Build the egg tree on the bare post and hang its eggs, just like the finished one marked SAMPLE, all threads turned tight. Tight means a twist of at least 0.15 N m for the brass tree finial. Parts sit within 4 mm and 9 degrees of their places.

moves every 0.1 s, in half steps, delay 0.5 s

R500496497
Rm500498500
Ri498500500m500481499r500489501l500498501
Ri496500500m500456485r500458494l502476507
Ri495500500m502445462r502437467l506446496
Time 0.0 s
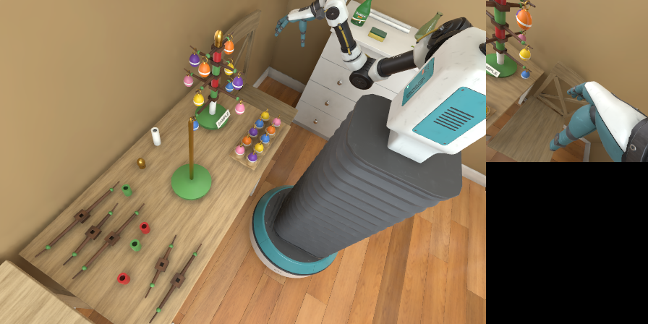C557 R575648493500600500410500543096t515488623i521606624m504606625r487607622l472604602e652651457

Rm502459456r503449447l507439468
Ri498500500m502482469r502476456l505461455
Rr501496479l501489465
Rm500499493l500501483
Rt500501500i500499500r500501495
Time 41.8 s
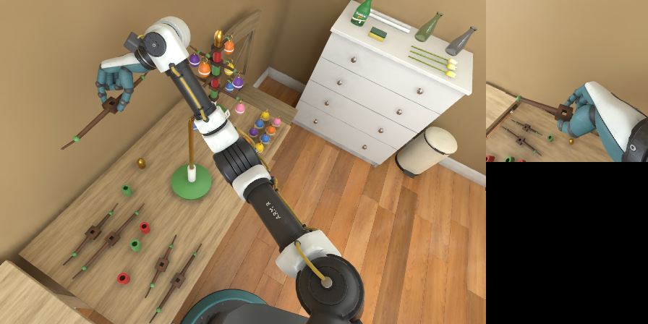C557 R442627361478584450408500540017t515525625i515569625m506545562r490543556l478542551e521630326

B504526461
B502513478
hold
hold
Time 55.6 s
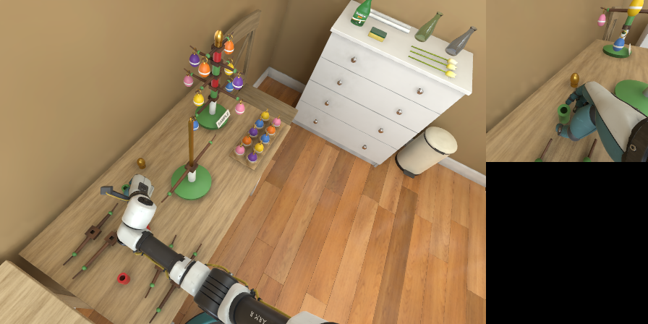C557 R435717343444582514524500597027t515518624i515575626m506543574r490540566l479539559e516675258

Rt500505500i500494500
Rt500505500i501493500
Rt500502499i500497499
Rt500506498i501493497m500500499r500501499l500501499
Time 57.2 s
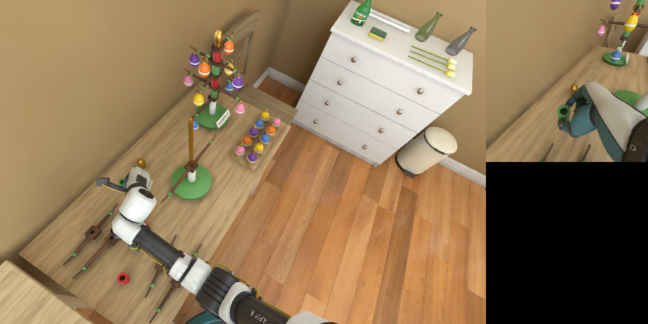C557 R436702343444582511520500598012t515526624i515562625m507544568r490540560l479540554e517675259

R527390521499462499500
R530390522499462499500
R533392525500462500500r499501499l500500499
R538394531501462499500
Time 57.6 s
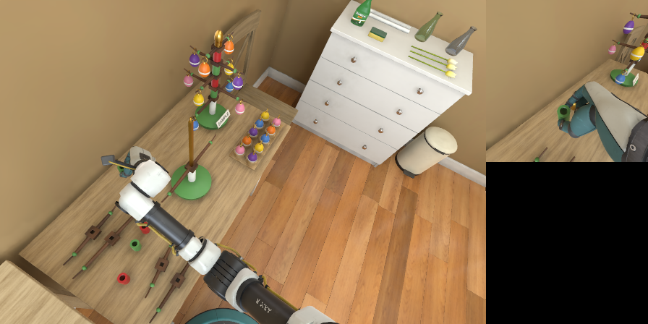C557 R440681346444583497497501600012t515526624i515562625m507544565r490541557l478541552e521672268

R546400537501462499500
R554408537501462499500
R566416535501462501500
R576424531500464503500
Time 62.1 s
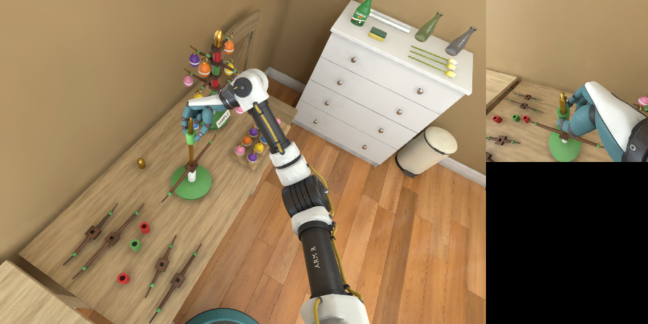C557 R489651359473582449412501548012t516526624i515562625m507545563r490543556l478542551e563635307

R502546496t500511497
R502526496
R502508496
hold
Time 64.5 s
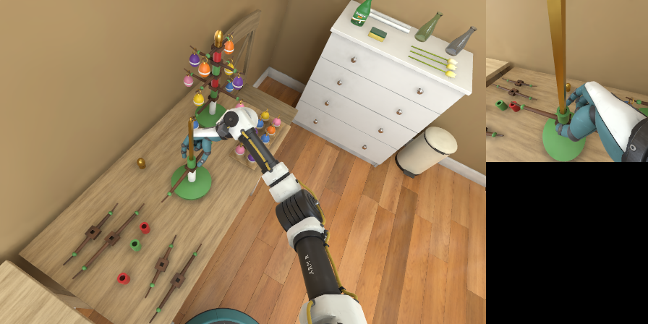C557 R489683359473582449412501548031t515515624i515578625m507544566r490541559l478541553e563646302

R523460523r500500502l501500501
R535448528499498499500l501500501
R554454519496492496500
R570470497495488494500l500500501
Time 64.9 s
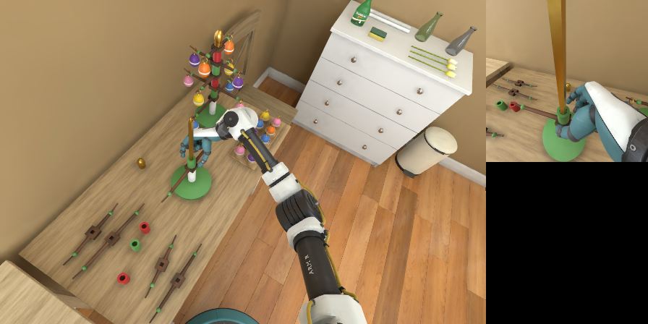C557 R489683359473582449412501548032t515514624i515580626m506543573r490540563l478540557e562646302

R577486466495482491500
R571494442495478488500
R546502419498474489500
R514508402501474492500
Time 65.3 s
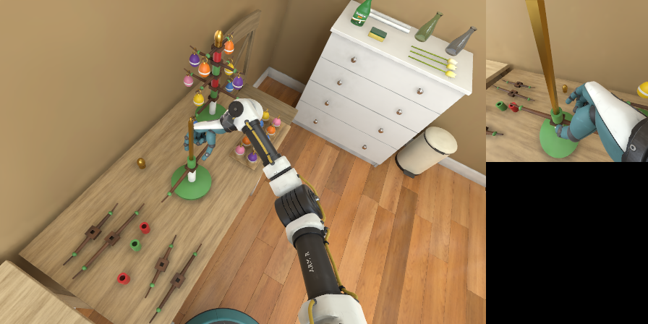C557 R493676364474582449412502548033t515514624i515580626m506543574r490540566l479539559e561642305

R481514391505476493500
R457516388504480496500
R437516396504488499500
R425512409505496503500
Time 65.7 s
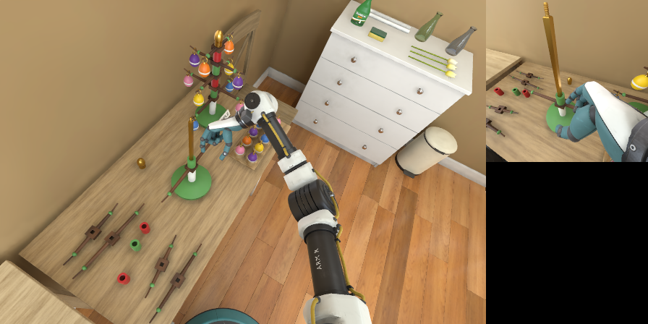C557 R507673359485581443408509537032t515514624i515580626m506543574r490540566l478539560e571637306

R410504425505504506500
R402498440504510507500
R394492455504518510500
R390488467502524511500
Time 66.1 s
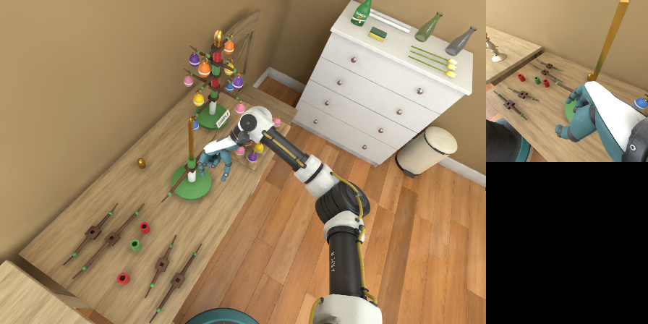C557 R506676339499583444403513521032t515514624i515580626m506543574r490540566l478539560e585632303

R388484476503528513500
R389486483503530513500
R389494486503530513500
R391510482504528510500
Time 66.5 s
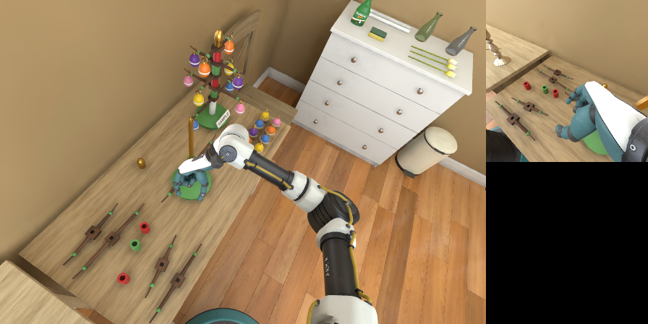C557 R488678324496585447403510523032t515514624i515580626m506543574r490540566l478539560e580644300

R399534477505522506500
R411556469508518501500
R431578465509510495500
R451594463507504493500
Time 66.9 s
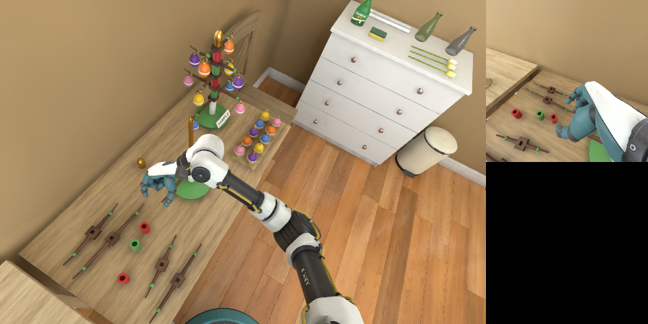C557 R465676319480585451408501540032t515514624i515580626m506543574r490540566l478539560e562662292

R469598466508498491500
R485590468506494489500
R494566476
R498542483503496495500
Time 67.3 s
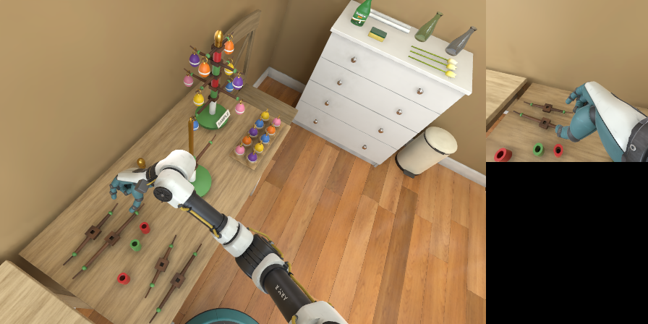C557 R444682316468585457416496554032t515514624i515580626m506543574r490540566l478539560e539673278

R501518492
hold
hold
hold
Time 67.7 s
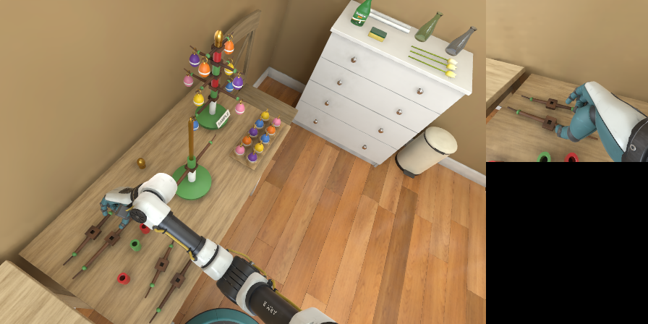C557 R436701310474588461416499554032t515514624i515580626m506543574r490540566l478539560e529678265

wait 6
R501498499
hold
hold
hold
R498504494
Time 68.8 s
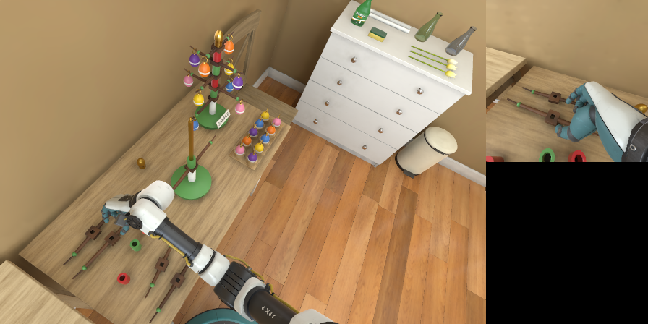C557 R436707308476589461415500553032t515514624i515580626m506543574r490540566l478539560e528678263

R494514490
R490530482
R489540478
R489544478501502501500
R489540478
R493530483
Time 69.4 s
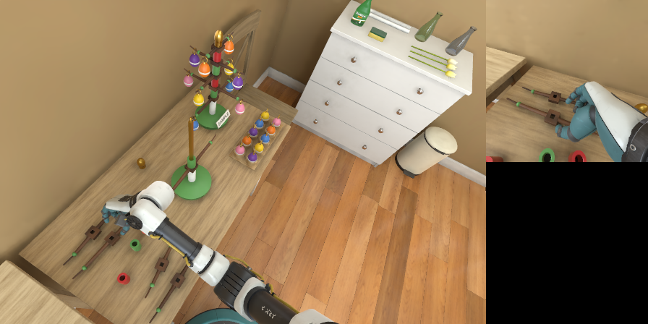C557 R435708308476589461415500553032t515514624i515580626m506543574r490540566l478539560e528678263

R495518488500500500500
R498508494
R499500496
hold
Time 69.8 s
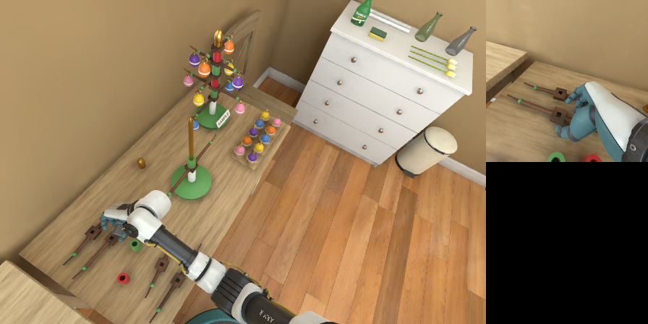C557 R433718304476589462415500553032t515514624i515580626m506543574r490540566l478539560e527680258

hold
hold
Rt500505500i500495500
hold
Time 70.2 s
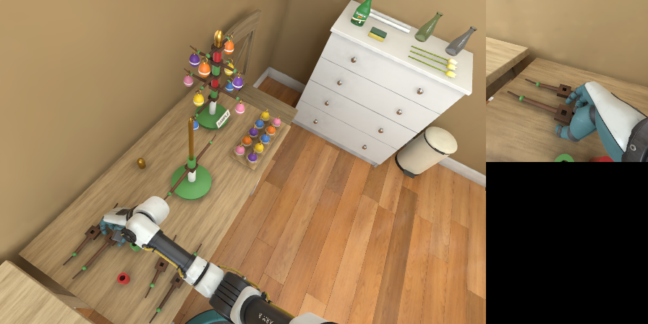C557 R432721302476589461415500553032t515514624i515580626m506543574r490540566l478539560e526680257

Rt500505500i500494500
Rt500504500i500494500
Rt500504500i500494500
Rt500504500i500494500
Rt500504500i500494500
Rt500504500i500496500
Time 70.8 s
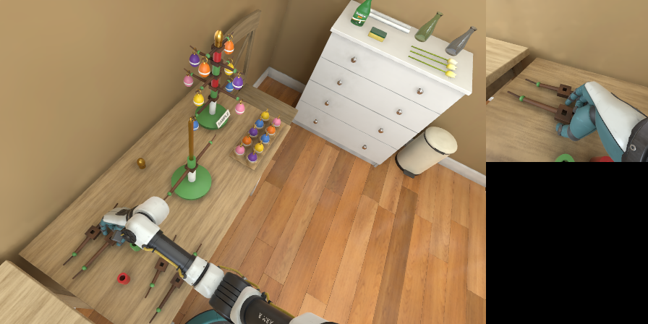C557 R432721302476589461415500553027t515518624i515575626m506543574r490540566l478539560e526680257

Rt500503500i500496499
Rt500507499i501492498m500500498r500500498l501500498
Rt501511497i502488496m500500497r500500497
Rt501512497m500500497l501500497
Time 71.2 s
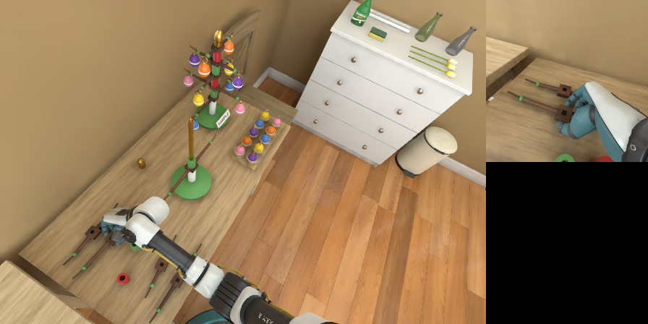C557 R432721302476589461415500553019t515522624i515569626m507543574r490540566l478539560e526680257

R500490497t501513497i502488497m500500497r500500497
R500478497m500500497r500500497l501500498
R503454500m500500497r500500497l500500498
R505430506500504500500
R512410516500512500500i501488497m500500497r500500497l500500498
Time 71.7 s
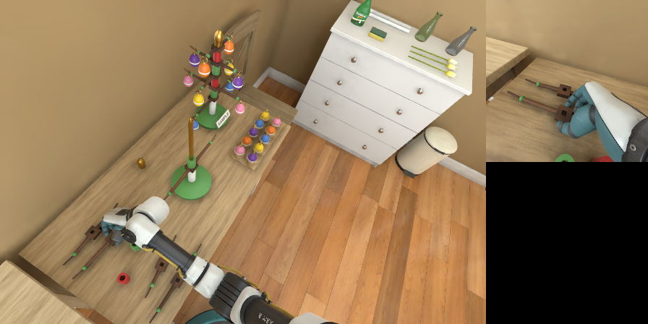C557 R432721302476589461415500553018t515522625i515567625m507544573r490540565l479539558e526680257

R522404528500520500500
R533404543500528500500m500500497r500501497l500501498
R539406553500536500500
R542408556500540500500m500501497l500501498
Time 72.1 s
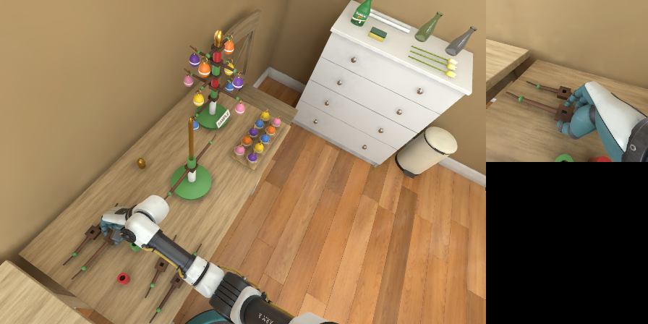C557 R432717302476589461415500553017t515523624i516567625m507544569r490540561l479539555e526680257

R542408556500540500500r500501499
R543408558500540500500
R542406559500540500500
R543408558500540500500r499501499l500501499
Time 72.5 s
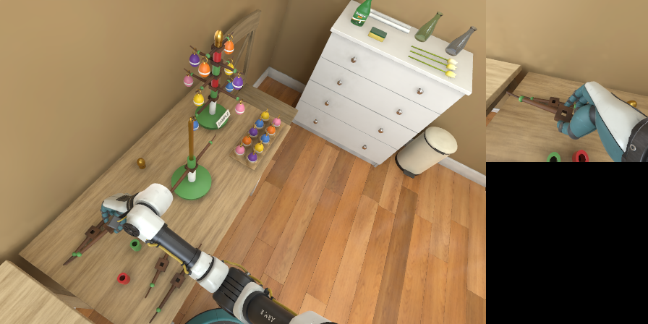C557 R437697310470589466425500566017t515523624i515567625m507544565r490541558l478540553e530679262

R542408556500540500500
R542410556501538499500
R540408558501538499500
R540406558500540500500
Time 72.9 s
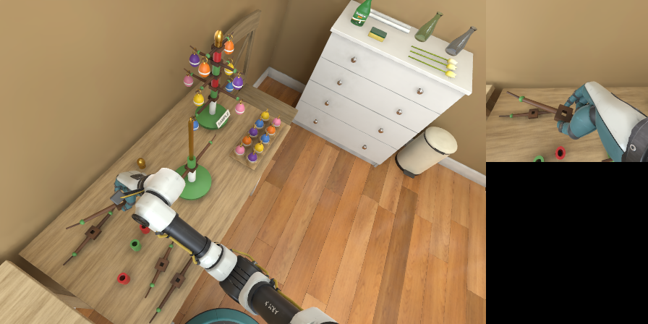C557 R445679322461589476447500585018t515523624i515567625m507545563r490542557l478541551e532676270

R542408556500540500500
R541410555500538500500
R537416550501536499500
R530432540501530499500
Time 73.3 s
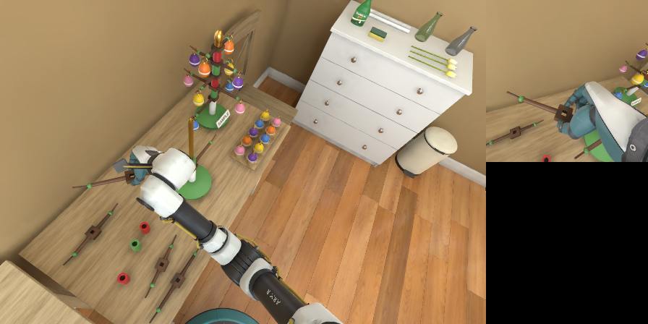C557 R453663333456589486469500595018t515523624i515567625m507545563r490542556l478542551e531671277

R520454525499520499500
R512472513500512500500
hold
hold
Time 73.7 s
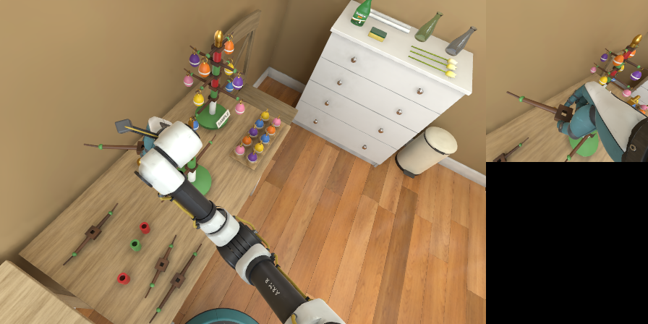C557 R461645345454589498496500600018t515523624i515567625m507545563r489542556l478542550e527662285

hold
hold
hold
hold
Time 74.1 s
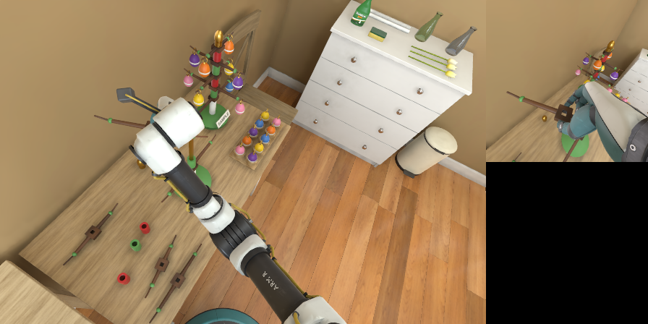C557 R466635352454589505512501599018t515523624i515567625m507545563r489542556l478542550e522654289

R500496494
hold
hold
R500496497
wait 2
B494506500
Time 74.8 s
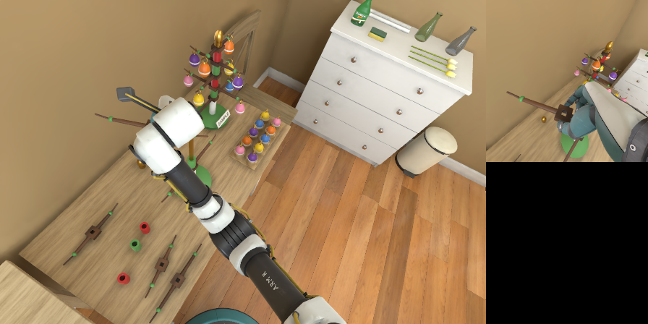C557 R466635352454589506512500599018t515523624i515567625m507545563r489542556l478542550e522655289

B485515500
B475525500
B468531500
B464535500
B464536499
B467533499
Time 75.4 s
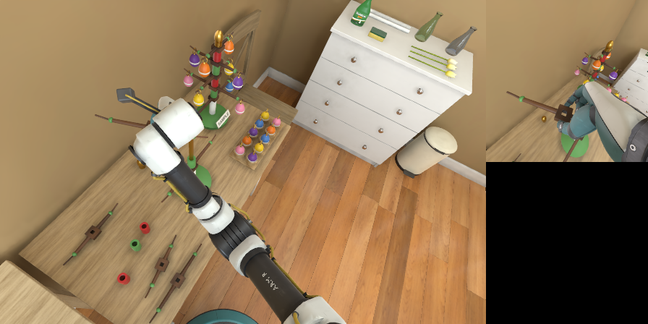C557 R466636352455589505512501599018t515523624i515567625m507545563r489542556l478542550e522654288

B475525500
B484516500
hold
Rt502513497r500501500
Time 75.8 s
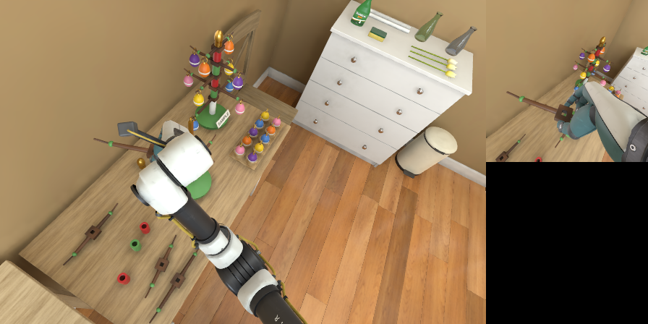C557 R473635328454589506512500599018t515523624i515567625m507545563r489542556l478542550e529655265

hold
hold
hold
hold
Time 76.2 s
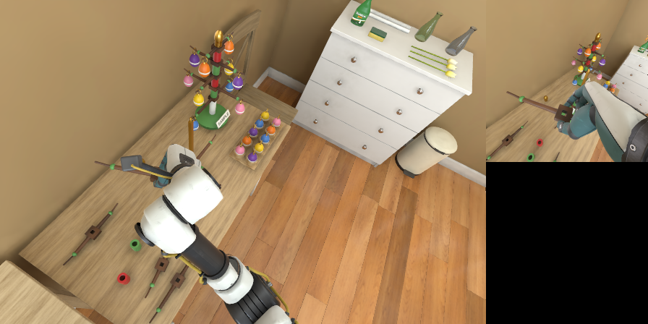C557 R476635317454589506512500599018t515523624i515567625m507545563r489542556l478542550e532654255

hold
hold
hold
hold
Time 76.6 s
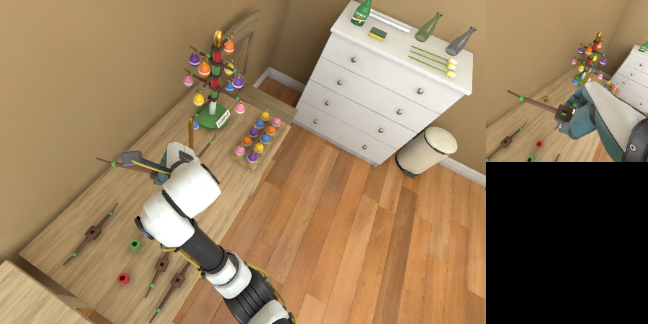C557 R476636320455589505513500599018t516523624i515567625m507545563r490543556l478542550e532655255

hold
R507492505500502500500
R515488516500506500500
R526480538500512500500
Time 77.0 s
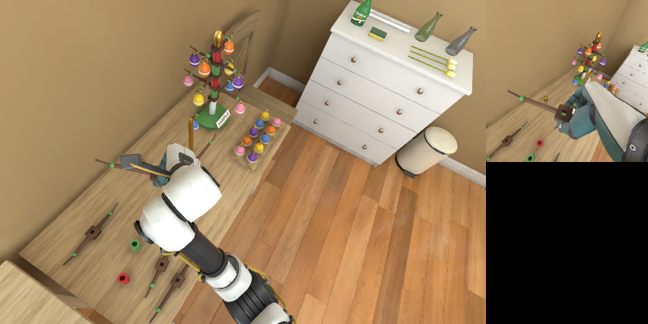C557 R476635319454589506512500599018t516523624i515567625m507545563r490543556l478542550e532655255

R538472557500518500500
R547466574500522500500
R552462582501526499500
R553460584501526499500
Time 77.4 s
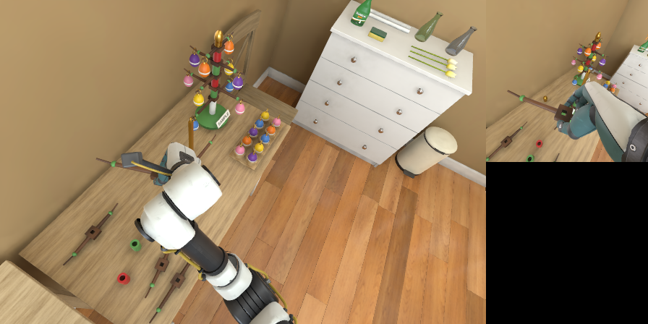C557 R476635320455589506513500599018t516523624i515567625m507545563r490543556l478542550e532654255

R552460582503526500500
R549464577501524501500
R544468568500522500500
R531476547501516499500
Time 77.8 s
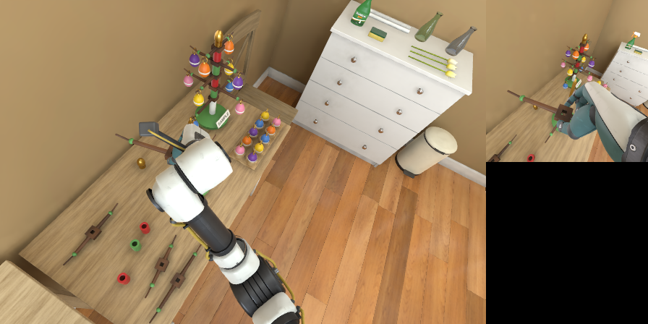C557 R484630333456589511526501597018t516523624i515567625m507545563r490543556l478542550e534648261

R520482528501510499500
R509490510
hold
hold
